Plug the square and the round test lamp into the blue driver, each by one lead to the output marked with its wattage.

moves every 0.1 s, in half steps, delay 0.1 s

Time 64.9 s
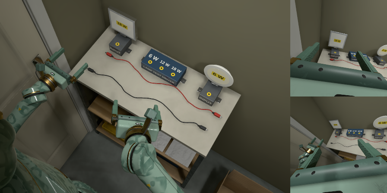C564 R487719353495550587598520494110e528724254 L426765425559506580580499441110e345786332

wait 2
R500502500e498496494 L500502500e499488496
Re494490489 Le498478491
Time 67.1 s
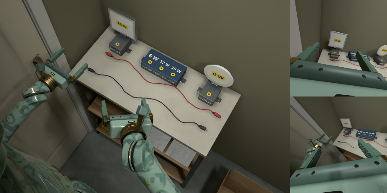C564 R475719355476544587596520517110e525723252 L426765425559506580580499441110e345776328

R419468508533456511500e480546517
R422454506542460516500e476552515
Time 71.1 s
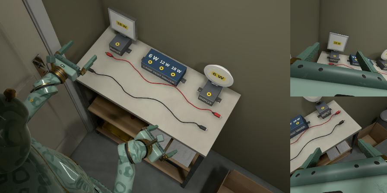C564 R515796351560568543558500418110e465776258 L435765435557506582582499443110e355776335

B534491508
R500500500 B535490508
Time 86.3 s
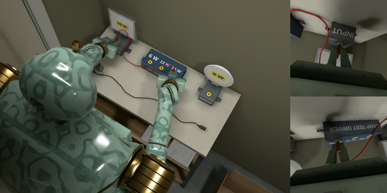C564 R525807429518558579402500522012e499773315 L462806471543557570414500552012e405775368

R499526503 L504526502
R500528504 L504528502
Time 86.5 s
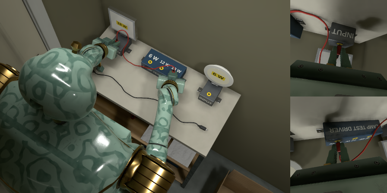C564 R525808429518557580402500522012e499773315 L462806471543556571414500551012e405775368

R500530504 L504528502
L504524502
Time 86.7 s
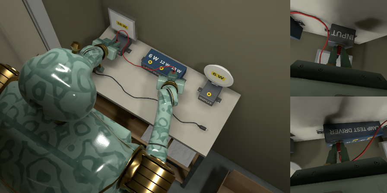C564 R525809429518557580402500522012e499773315 L462807471543556571414500551012e405775368

L504522502
R500516504 L504516502
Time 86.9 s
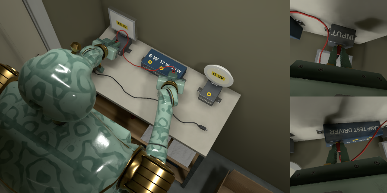C564 R525809429518557580402500522012e499773315 L462807471543556571414501551012e405775368

R501508502 L503508501
R501502502 L503502501
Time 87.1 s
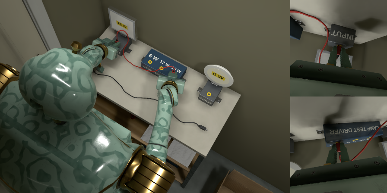C564 R525809429518557580402500522012e499773315 L462807471543557570414500552012e405775368

R501496502 L503498501
L503496501
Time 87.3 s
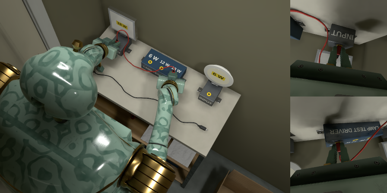C564 R525809429518559579402500522012e499773315 L462807471542558570414500552012e405775368

hold
hold
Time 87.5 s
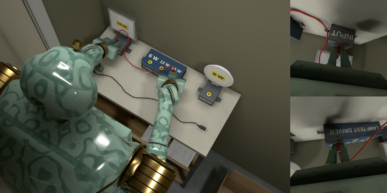C564 R525809429517559579402500522012e499773315 L462807471542559569414500552012e405775368

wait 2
R500496500500500500517 L502496499501500497517
hold
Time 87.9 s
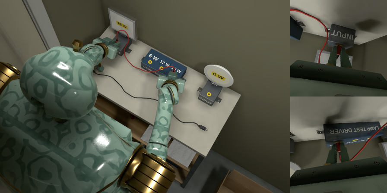C564 R525809429517560578402500522012e499773315 L462807471542559569414500552012e405775368

L500498500500500500500
hold
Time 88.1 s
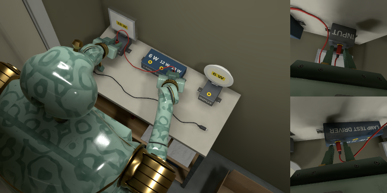C564 R525808429517560578402500522029e499773316 L463807471543558569414501552029e405775368

R498496492 L496496493
R496482474 L485482476500502500500
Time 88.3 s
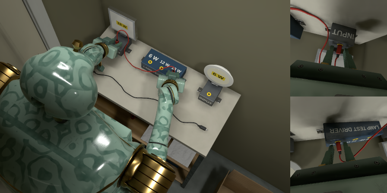C564 R525808429517559578402500522029e499773316 L463807471542558569414501552029e406775368

R495474458496496498500 L477472463499506506500
R497472453489490493500 L476472461499514517500
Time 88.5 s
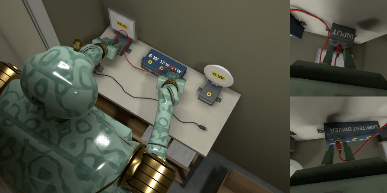C564 R525807427517560578402500522029e498774313 L461805469543559569415501552029e404775366

R500478458481484488500 L478478469497520525500
R502484466477480486500 L483484475496522528500
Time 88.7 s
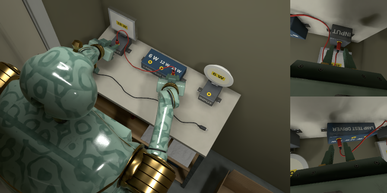C564 R524804421516562577402503518029e499775309 L458802464542561567417496556029e401776364

R503488470476480487500 L485488479496522528500
R504490472476482487500 L487490480496522528500
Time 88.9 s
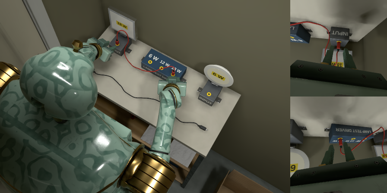C564 R524802418514568572401510511029e501775308 L456800461541566563423488563029e399776364

R504490472476482487500 L487490482496524528500
R505492474476480487500 L488492484496524528500
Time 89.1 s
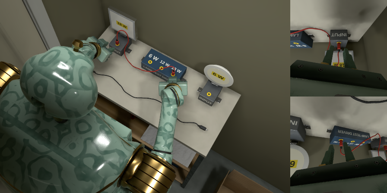C564 R525801414513573567401515503029e503775308 L455799459539572558430481569029e398776366

R507494477476480487500 L488494484496522528500
R507494477476482487500 L490496483496522528500
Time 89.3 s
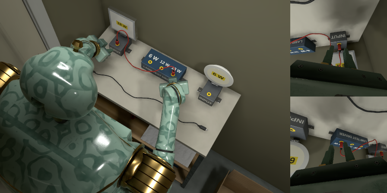C564 R526800411512580559403521491029e506774310 L453798457535577553442474577029e396776369

R507496477476482487500 L491496485496522528500
R507498477477480486500 L491498485496522528500
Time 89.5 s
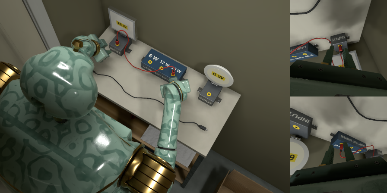C564 R526799409512583554404524485029e507774311 L452798455532580550449470580029e397775370

R508498479477480486500 L490498487496522528500
R510498478476482487500 L490498487496522528500
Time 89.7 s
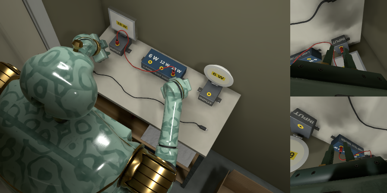C564 R527799406513587548407527476029e508773312 L451798454527584547459466585029e397775372

R510498478476482487500 L492498486496522528500
R507500477476482487500 L492500486496522528500
